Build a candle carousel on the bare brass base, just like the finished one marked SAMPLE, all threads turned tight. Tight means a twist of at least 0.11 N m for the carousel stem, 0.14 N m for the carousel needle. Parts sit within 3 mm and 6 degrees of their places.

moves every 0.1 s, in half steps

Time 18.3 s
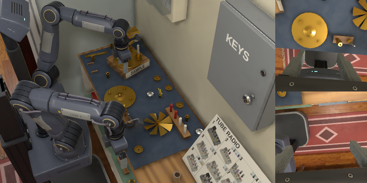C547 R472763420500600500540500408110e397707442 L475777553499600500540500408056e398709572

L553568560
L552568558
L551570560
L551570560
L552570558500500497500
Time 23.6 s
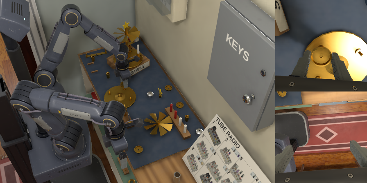C547 R473763420500600500540500408110e397707442 L470831578500600500540500408040e414719581

hold
hold
L499512499
L500524500
L499528501501500499500
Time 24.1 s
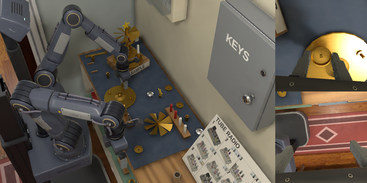C547 R472763420500600500540500408110e397707442 L471833578500600500540500408040e416720581

L499524501
L497520500
L497518500
hold
L497504500
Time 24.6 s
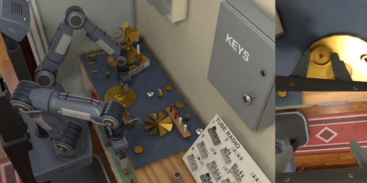C547 R473763420500600500540500408110e397707442 L470838578500600501540500408040e419722581

hold
hold
L497502500500500500515
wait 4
L500502500
L500494500
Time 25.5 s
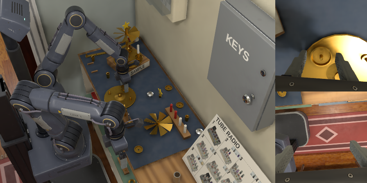C547 R472763420500600500540500408110e397707442 L470838578500600501540500408055e419722581

L499480499
L503474503500500497500
L513480507
L529490516500500497500
L550496526501500496500
